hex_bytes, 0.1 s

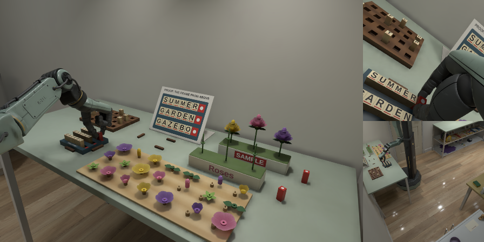R -306 396 836, 3 100 5, 60 -6 80, 2, tips 19 41 148, 21 70 150, 8 54 76, -13 51 67. Camera 445, 1 38 93, 100 -3 0

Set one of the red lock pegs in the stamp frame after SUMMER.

7FE7FB810800800800FFF800800800800800800800800800800800800
